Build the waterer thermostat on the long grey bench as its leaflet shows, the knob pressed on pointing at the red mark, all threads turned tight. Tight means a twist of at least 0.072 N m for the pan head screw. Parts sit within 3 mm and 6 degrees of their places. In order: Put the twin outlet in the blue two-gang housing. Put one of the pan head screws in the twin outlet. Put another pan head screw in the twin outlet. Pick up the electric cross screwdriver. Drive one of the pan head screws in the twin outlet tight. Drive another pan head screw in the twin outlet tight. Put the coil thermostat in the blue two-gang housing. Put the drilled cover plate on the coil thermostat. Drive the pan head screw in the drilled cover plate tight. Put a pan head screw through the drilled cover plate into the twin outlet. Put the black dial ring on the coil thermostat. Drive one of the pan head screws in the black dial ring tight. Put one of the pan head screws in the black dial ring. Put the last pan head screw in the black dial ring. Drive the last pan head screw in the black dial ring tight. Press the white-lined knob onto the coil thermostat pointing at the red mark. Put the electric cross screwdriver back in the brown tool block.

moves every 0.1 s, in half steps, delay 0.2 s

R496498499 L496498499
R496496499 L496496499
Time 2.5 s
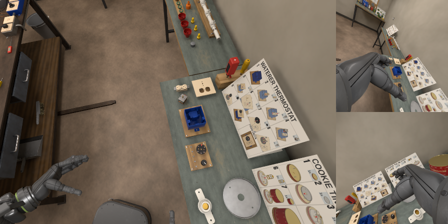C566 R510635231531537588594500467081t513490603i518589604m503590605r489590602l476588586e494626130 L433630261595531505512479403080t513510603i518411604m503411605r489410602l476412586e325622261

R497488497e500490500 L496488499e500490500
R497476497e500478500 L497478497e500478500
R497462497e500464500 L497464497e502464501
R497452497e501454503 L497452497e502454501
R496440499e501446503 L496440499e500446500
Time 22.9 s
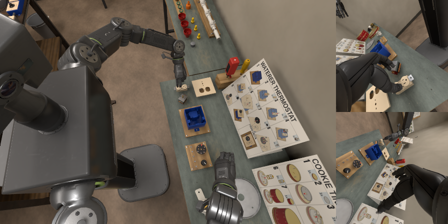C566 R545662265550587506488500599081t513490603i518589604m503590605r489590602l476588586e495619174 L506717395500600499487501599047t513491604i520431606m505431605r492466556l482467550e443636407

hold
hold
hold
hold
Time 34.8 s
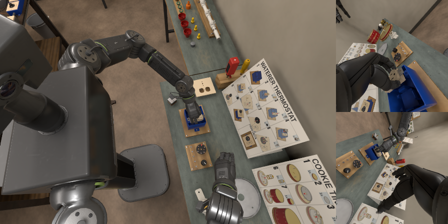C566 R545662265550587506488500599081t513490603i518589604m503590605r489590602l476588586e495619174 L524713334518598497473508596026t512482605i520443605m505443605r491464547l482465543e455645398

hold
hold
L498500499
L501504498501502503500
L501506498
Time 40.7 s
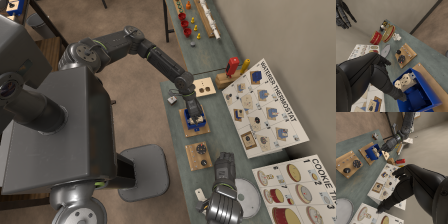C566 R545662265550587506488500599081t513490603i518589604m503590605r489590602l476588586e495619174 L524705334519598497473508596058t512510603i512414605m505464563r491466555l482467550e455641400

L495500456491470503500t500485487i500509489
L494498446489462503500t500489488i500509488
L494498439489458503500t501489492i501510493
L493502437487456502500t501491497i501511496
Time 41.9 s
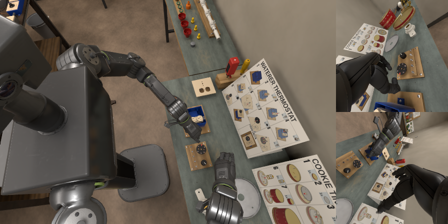C566 R545662265550587506488500599081t513490603i518589604m503590605r489590602l476588586e495619174 L523715310514599500434509575013t514479590i514443591m505464562r491466555l482467550e452662383

L495554477t500498500i500500501m500501500r500499500l500500501
L495536490t501495499i501504499m500501499r500499499l500501500
L496522499t500500501i499498501m500500501r500500501
Li500499500
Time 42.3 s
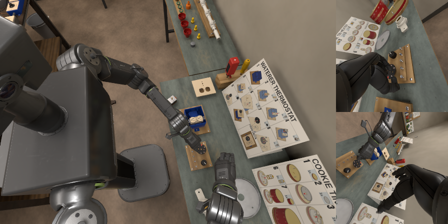C566 R545662265550587506488500599081t513490603i518589604m503590605r489590602l476588586e495619174 L522728302509599508434500575009t514476590i515446591m505464562r491466555l482467550e455668371

L497504501
Lt500501500i500499500l500500501
hold
hold
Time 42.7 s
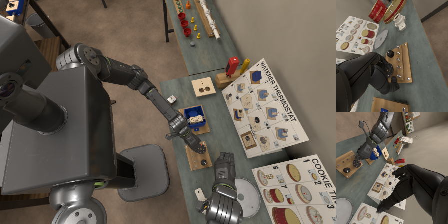C566 R545662265550587506488500599081t513490603i518589604m503590605r489590602l476588586e495619174 L522731302510599508434500575009t514476591i515445591m505463562r492466556l482468550e455669370

hold
hold
L497500503
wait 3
L497504501
L497510501500498500500
L497520501
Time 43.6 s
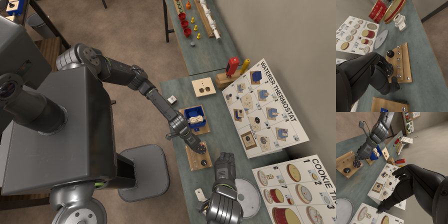C566 R545662265550587506488500599081t513490603i518589604m503590605r489590602l476588586e495619174 L522731302510599508434500575010t514476591i515445591m505463562r492466556l482468550e455669370

L497524501
L497524501
L497520501
L498512499500500500500
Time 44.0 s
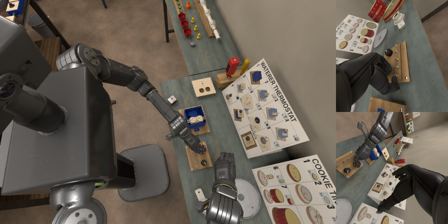C566 R545662265550587506488500599081t513490603i518589604m503590605r489590602l476588586e495619174 L522734302509599508433500574010t514476591i515445591m505463562r492466556l482468550e454669369

hold
hold
hold
hold
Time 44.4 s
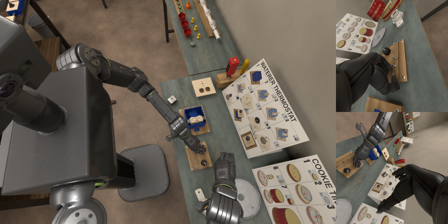C566 R545662265550587506488500599081t513490603i518589604m503590605r489590602l476588586e495619174 L522736302509599508433500574010t514477591i515445591m505463562r492466556l482468550e454670368

Lt500495500i500505500
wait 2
Li500505500
Li500505500
Lt500499500i501505500
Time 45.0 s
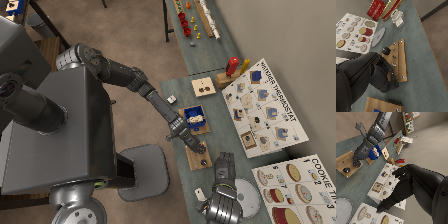C566 R545662265550587506488500599081t513490603i518589604m503590605r490590602l476588586e495619174 L522736302509599508433500574003t514472591i515449592m505463562r492466556l482468550e454670368

Lt500497500i501505500
Lt500501500i500501500
Lt500498498i500502498m500500499r500500499l501500499
Lt501496497i501504497m500500497r500500497l501500498
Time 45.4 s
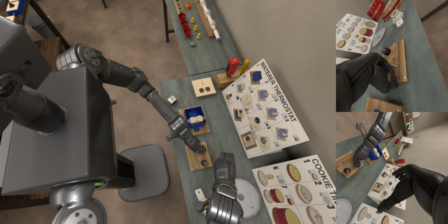C566 R545662265550587506488500599081t513490603i518589604m503590605r489590602l476588586e495619174 L522736302509599508433500574000t514471591i516454592m505463562r492466556l482468550e454670368

Li501503498
Li501504498m500500497l501500498
Lt500495498i500505498m500500497r500500498l501500498
Lr500500498
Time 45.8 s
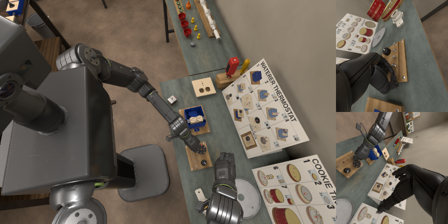C566 R545662265550587506488500599081t513490603i518589604m503590605r489590602l476588586e495619174 L522736302509599508433500574000t515471590i516454591m505463560r492466553l482468549e454670368

Lm500500497r500500498l500500498
hold
Lt501495498m500500498r500500498l500500498
Lm500500498r500500498
hold
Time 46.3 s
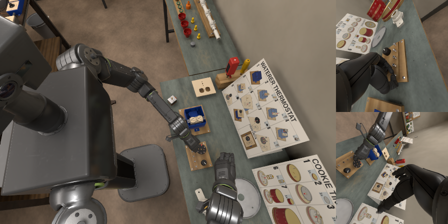C566 R545662265550587506488500599081t513490603i518589604m503590605r489590602l476588586e495619174 L522736302509599508433500574000t514471590i516454592m505463556r492467551l483467546e454670368

hold
Lm500499499r500499499l501500502
hold
hold
Lr500500499l501500502
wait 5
L497494501
L497488501
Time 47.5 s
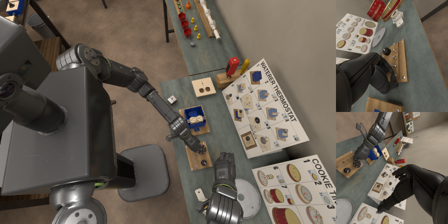C566 R545662265550587506488500599081t513490603i518589604m503590605r489590602l476588586e495619174 L522736302509599508433500574000t514471590i516454592m505462553r492466549l483468548e454670368

L499482502
L499478502
L497472501
L497466501
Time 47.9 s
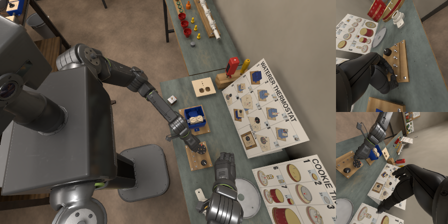C566 R545662265550587506488500599081t513490603i518589604m503590605r489590602l476588586e495619174 L522735302509599508433500574000t514471590i516454592m505462553r492466549l483468548e454670369

L497458503
L498452508
L498444520
L497436537
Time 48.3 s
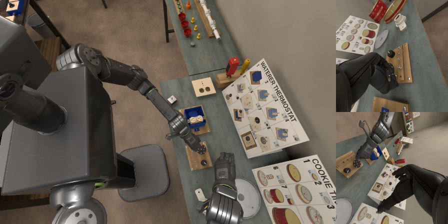C566 R545662265550587506488500599081t513490603i518589604m503590605r489590602l476588586e495619174 L522729302509599508433500574000t514471590i516454592m505462553r492466549l483468548e454669370

L494432553
L493432563
L493442569e494456565
L491454573
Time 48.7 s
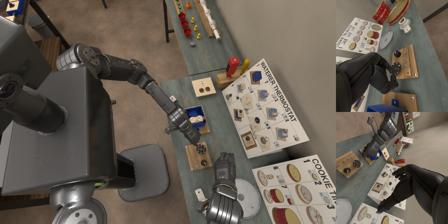C566 R545662265550587506488500599081t513490603i518589604m503590605r489590602l476588586e495619174 L521719308509599508433500574000t515471590i516454592m505462553r492466549l483468548e454665376

L491472575
L492484577
L491494579
L492498577
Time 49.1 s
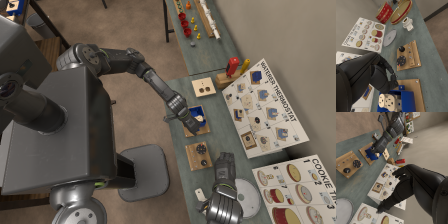C566 R545662265550587506488500599081t513490603i518589604m503590605r489590602l476588586e495619174 L520712319509599508433500574000t515471590i516454592m505462553r492466549l483468548e452659387

L491504567
L494510551
L496516532
L497518516
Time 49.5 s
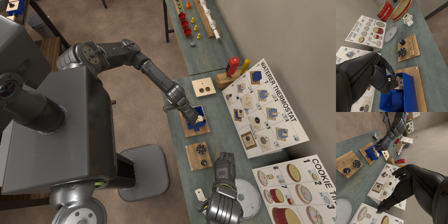C566 R545662265550587506488500599081t513490603i518589604m503590605r489590602l476588586e495619174 L520712331509599508433500574000t515471590i516454592m505462553r492466549l483468548e448653394

L496516505
hold
hold
L498502499
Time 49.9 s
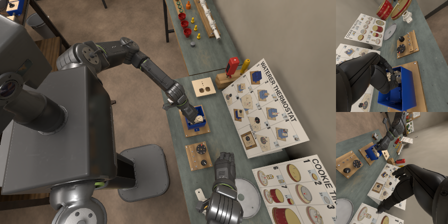C566 R545662265550587506488500599081t513490603i518589604m503590605r489590602l476588586e495619174 L519715334509599508433500574000t515471590i516454592m505462553r492466549l483468548e447652395

hold
hold
hold
hold
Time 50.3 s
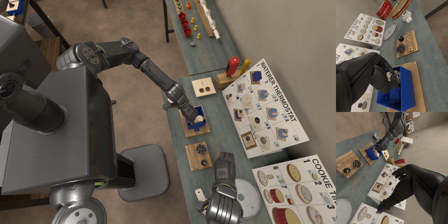C566 R545662265550587506488500599081t513490603i518589604m503590605r489590602l476588586e495619174 L519715334509599508433500574000t515471590i516454592m505462553r492466549l483468548e447652395

hold
L499502497
L499506496
L499508496
L499508497
hold
L498502499
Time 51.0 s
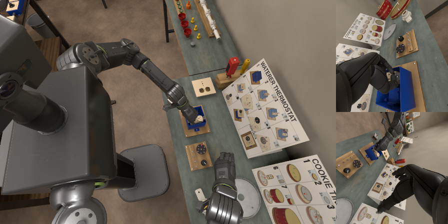C566 R545662265550587506488500599081t513490603i518589604m503590605r489590602l476588586e495619174 L520716333509599508433500574000t515471590i516454592m505462553r492466549l483468548e447653395

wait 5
L499500497
hold
hold
hold
